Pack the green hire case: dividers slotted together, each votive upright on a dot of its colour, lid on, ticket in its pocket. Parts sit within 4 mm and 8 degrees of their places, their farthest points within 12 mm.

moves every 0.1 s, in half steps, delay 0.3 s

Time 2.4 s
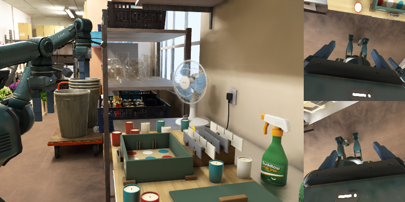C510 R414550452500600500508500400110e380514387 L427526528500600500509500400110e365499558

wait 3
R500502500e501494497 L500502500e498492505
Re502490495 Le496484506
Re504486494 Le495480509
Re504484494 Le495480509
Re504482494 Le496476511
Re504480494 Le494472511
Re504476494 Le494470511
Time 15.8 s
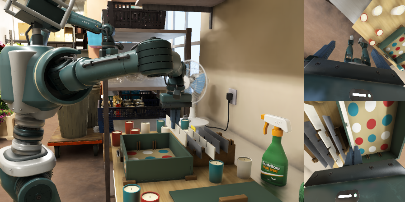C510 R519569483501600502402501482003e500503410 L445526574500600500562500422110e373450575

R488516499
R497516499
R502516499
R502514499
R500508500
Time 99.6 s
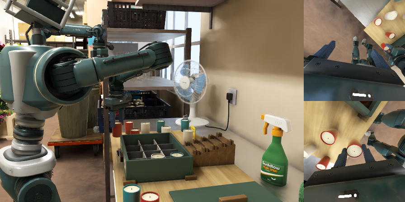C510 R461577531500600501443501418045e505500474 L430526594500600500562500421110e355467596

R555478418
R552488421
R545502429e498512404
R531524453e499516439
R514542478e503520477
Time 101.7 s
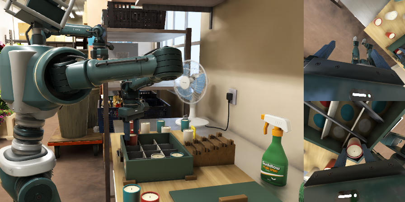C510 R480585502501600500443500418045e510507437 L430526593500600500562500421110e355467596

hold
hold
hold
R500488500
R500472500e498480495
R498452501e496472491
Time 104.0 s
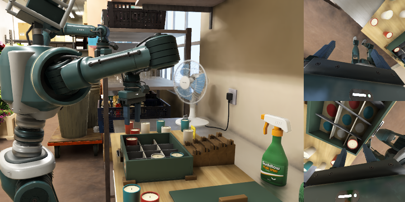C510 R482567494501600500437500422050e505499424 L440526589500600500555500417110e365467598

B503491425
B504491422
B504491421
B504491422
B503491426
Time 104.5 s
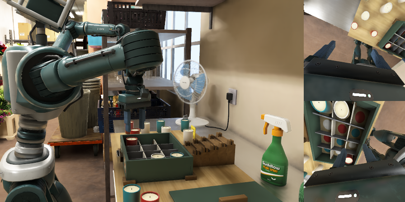C510 R485567467501600500419501441050e489499393 L469526570500600500532500405110e399467597

B503492432
B503493440
B503494449
B502495460
B501497472
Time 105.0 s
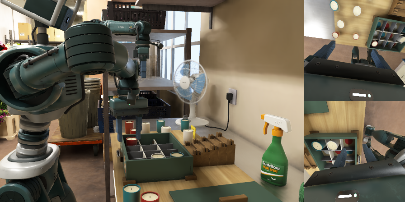C510 R481567440501600500407501464050e466499368 L492525544500600500507500400110e432467588

B501498485
hold
hold
hold
hold
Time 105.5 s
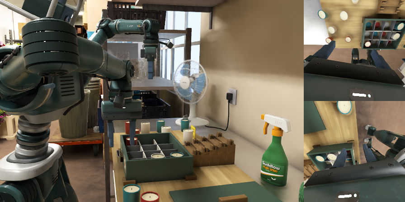C510 R478567431501600499404501473050e456499360 L498525533500600500497500400110e442467583

hold
hold
L498490501500498500460
L493486503500496500460e498508510
L480514509500492500460e498530529
L465554516501486502461e497554547
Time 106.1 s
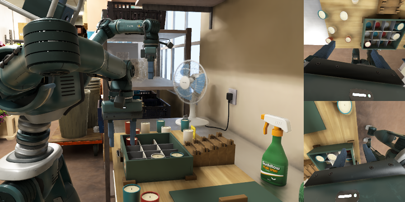C510 R478567431501600499404500473050e457499361 L498525534500600500498500400109e442467583

L457582522500480500500e498574558
L455594523500478500500e497588561
L455600521500480500500e496594554
L458604519500480500500e495592542
L465606516500484500500e492582535
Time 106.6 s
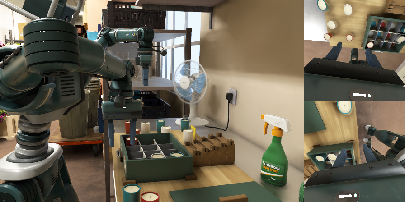C510 R478567431501600499404501473050e457499361 L491536537500600500510500400068e442477592

L473608512500486500500e494570525
L480606509501490502500e499562518
L485600507500494500500
L491584504500496500500
L496564502
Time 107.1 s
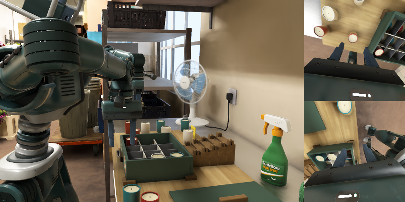C510 R478567431501600499404501473050e457499361 L481564541500600500525500403061e440499603

L500546500e509522500
L500532500e506520499
L501516502
hold
hold
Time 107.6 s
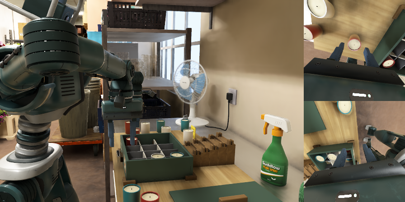C510 R478567431501600499404501473050e457499361 L479583542499600500527501404061e442509604

hold
hold
L499514498
L499528498
L499534498
L499532498499500498500
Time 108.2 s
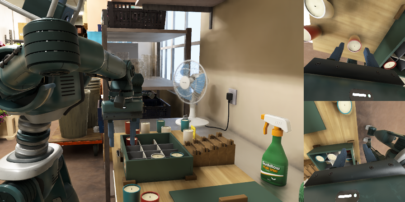C510 R478567431501600499404501473050e457499361 L480583542499600500527501404061e442509604

L500520500
hold
L500500500
L500500500500500500478
hold
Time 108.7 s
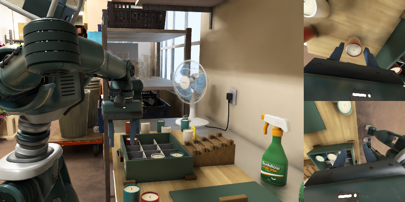C510 R478567431501600499404501473050e457499361 L479590542500600500527500404061e444511604

hold
hold
hold
hold
R499500498 L500498500500500500493
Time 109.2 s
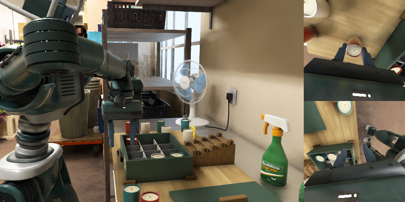C510 R478567431501600499404500473050e457499361 L479590542500600500527500404045e444511604

R500500485 L500486500
R500500467 L499468498
R499500445 L501446493
R498500428 L505430482
R498500419 L513424461
R500500419 L520428438e558448463
R501500436 L528446417
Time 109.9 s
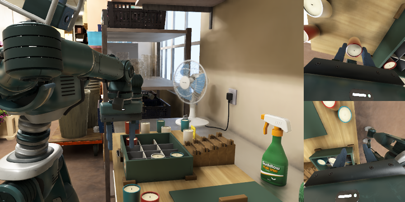C510 R478567421501600499404500473050e447503353 L480580540500600500527500404045e443509604

R500500456 L531468404
R501500478 L532486397
L534496396
L535500394e578478405
L535500394
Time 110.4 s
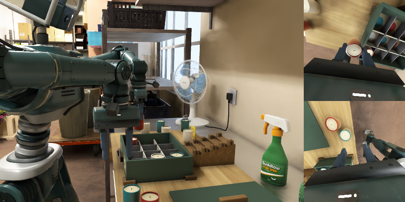C510 R477567406500600499404500473050e433508346 L486569519500600501527501404045e463498588

L535498394
L534500396
L533504399498500501500
L533508404
L529516419e525510420
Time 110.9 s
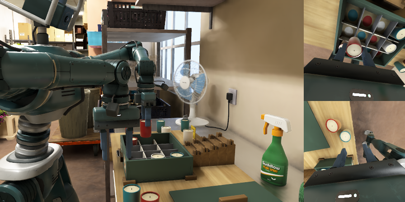C510 R477567406500600499404500473050e433508346 L494569494500600501527501404045e478494567

L521522440
L514524467
L508524488
L504516498
L501506502
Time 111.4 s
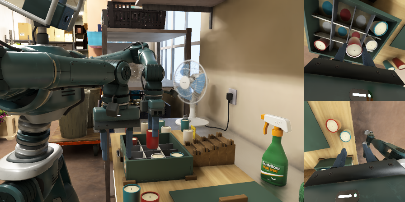C510 R477567406500600499404500473050e433508346 L501573472500600500527501404045e486498543

hold
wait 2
L501510502
L501522502
L501536502
L503544501
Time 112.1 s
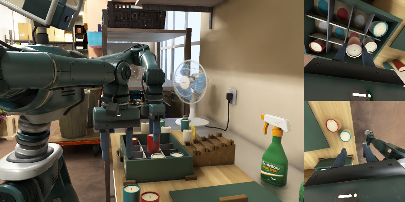C510 R477567406500600499404500473050e433508346 L501575472500600500527500404045e487500542

L503544501
L500538500
L499526498
L497518499502500499510
L500508500502500499505
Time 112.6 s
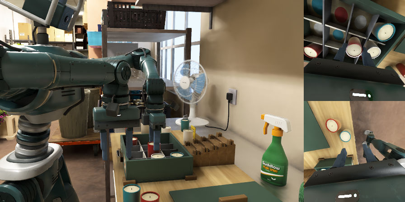C510 R477567406500600499404500473050e433508346 L502586472500600500527500404045e488506541

L500504500500500500500
hold
L500498500
L500486500
L499470503
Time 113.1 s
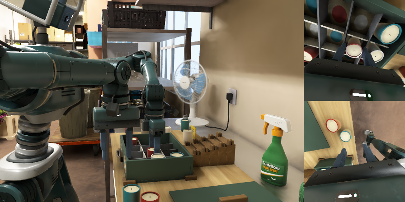C510 R477567406500600499404500473050e433508346 L501589472500600501527501404050e488507541

L500452509500498500500
L502444519500494500510
L509456549500486500500e485470549
L515476581500478500500e478474572
L517494600500474500500
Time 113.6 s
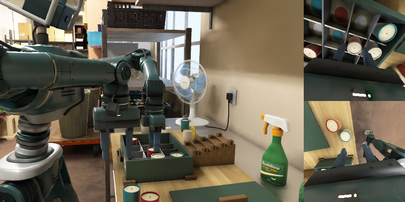C510 R477567406500600499404500473050e433508346 L501583473500600501527501404050e488504542

L517502604500472500500
L518504606500470500500
L518504606501470502500
L518506606501472502500
L519506604502472499500e457502566
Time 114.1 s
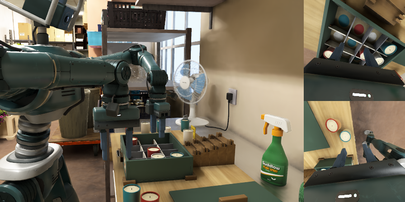C510 R477567406500600499404500473050e433508346 L506577496500600500548500412060e480500565

L519504604502472499500e455500560
L517504604500472500500
L517506604500470500500
R500500500 L519504604500470500500
L516504598503474501500
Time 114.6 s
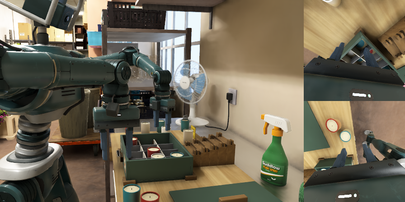C510 R477567406500600499404500473050e433508346 L511579523500600500569500427060e469501583

L515504590503476501500
L513508571500480500500e474502521
L508512551500486500500e481504515
L506516528502492499500e491508509
L502520510e499510503
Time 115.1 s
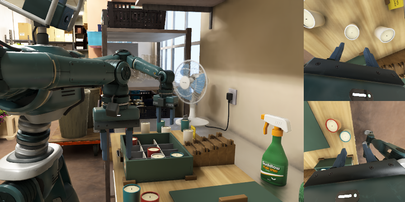C510 R477567406500600499404500473050e433508346 L515580549499600500584501447060e459504594

R500500500 Le502502499
L499504498
hold
hold
hold
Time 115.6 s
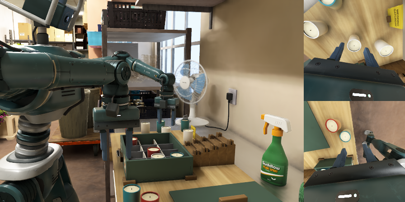C510 R477567406500600499404500473050e433508346 L517584554500600501587501451060e458506594

L500514500
L500528500
L500536500
L500532500
L500520500
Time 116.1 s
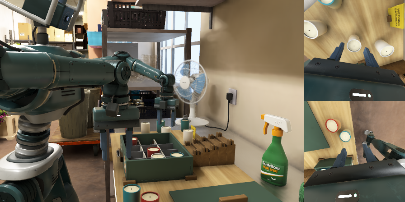C510 R477567406500600499404500473050e433508346 L516585554500600501587501451060e458506594

hold
hold
L500500500500500500478
hold
hold
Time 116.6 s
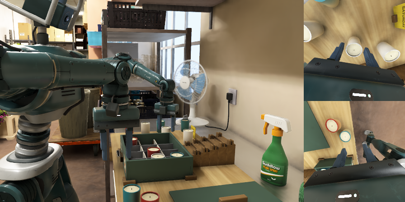C510 R477567406500600499404500473050e433508346 L516591554500600501587501451060e460508594

hold
L500498500
L500486500
L500472500
L498450496
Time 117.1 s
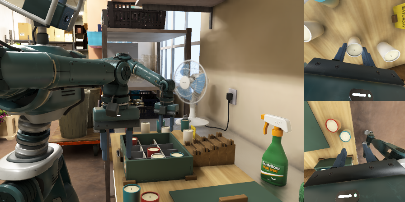C510 R477567406500600499404500473050e433508346 L516591554500600501587501451045e460508594

L496436491
L485434467500498500500e495472498
L473444440500496500500e504468489
L464458417500496500500e517470479
L462470407498496501500
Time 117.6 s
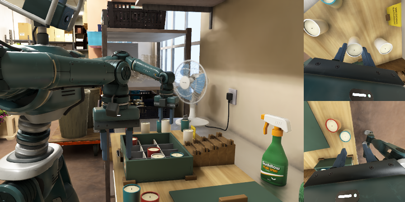C510 R477567406500600499404500473050e433508346 L515578551500600501587500451045e457504594

L461474406498496501500
L460476404500496500500
L459476405500494500500
L459476406e535470451
L463484409498496501500e536474448
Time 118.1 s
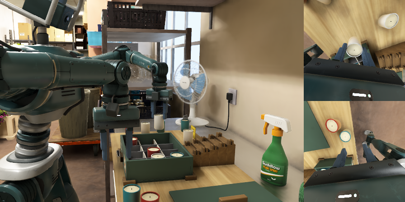C510 R477567406500600499404500473050e433508346 L505570528500600501589500455045e464497587

L466498417498496501500e537482446
L474524444
L488544473500498500500
L497544493
L499532498
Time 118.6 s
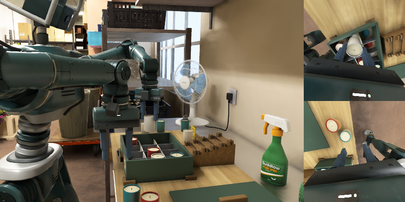C510 R477567406500600499404500473050e433508346 L496567507500600501591500458045e471492576

L500516500
hold
hold
hold
hold
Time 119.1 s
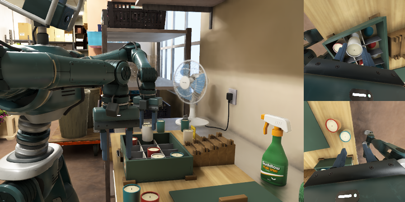C510 R477567406500600499404500473050e433508346 L495575505500600501591501459045e475496573

L500508500
L500522500
L500538500
L500544500
L500544500
L502536499
L500526500e505506496
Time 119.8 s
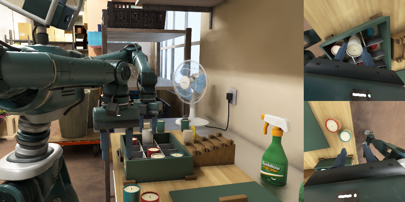C510 R477567406500600499404500473050e433508346 L495581505500600501591501459045e476498572

L500518500498500501510
L500508500500500500505
L500502500500500500500
hold
L500498500
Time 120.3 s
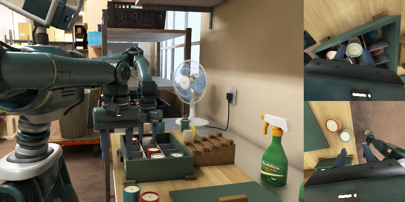C510 R477567406500600499404500473050e433508346 L495589505499600500591501459050e478502571

L500486500
L501472502
L504454505
L514444511500500500510
L538456531
L563476550
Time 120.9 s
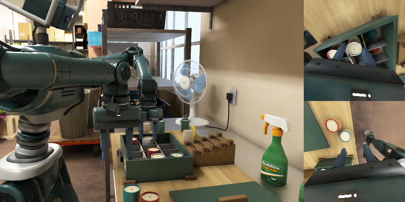C510 R477567406500600499404500473050e433508346 L495585505500600500591500459050e476499572

L577496562
L580504565e493510514
L581506566e497510508
L583506565e500512504
L583508565
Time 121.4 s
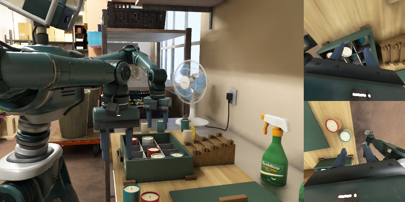C510 R477567406500600499404500473050e433508346 L507577514500600500591500459060e473499577

L580508565
L575506558
L568506552
L555508543
L541512532
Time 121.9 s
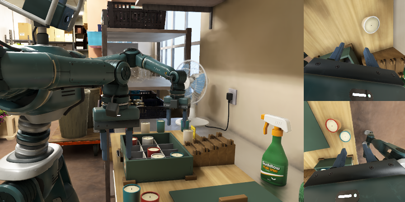C510 R477567406500600499404500473050e433508346 L531579533499600500591501459060e475504577

L524516518
L510518507
L502514499
hold
hold
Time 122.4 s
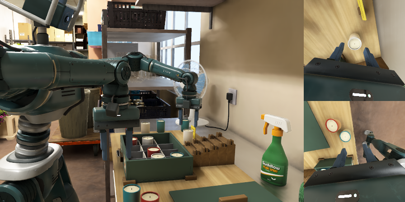C510 R477567406500600499404500473050e433508346 L542582541499600500591501459060e477508574

hold
hold
L500514500
L500528500
L500536500
L500532500
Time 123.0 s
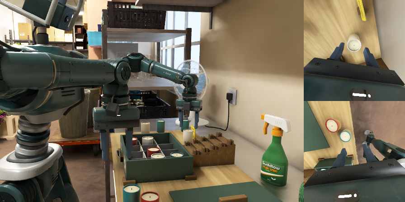C510 R477567406500600499404500473050e433508346 L542584541500600501591500459060e478509573

L500520500
hold
hold
L501498502499500498478
hold
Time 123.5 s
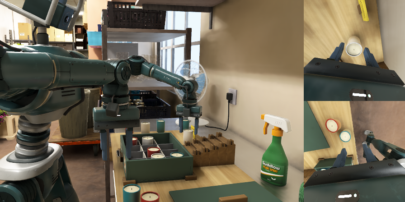C510 R477567406500600499404500473050e433508346 L542591541500600501591501459060e478512573

hold
hold
L499498498
L499486498
L499470498
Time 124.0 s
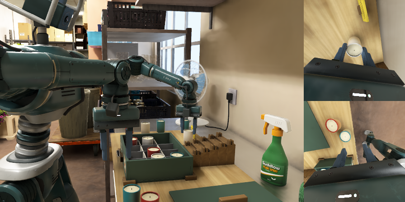C510 R477567406500600499404500473050e433508346 L542591541500600500591500459045e478512573

L498450492
L493436481501502502500e495464498
L484430457500506500500e498456492
L476434434500512500500
L471450417500514500500
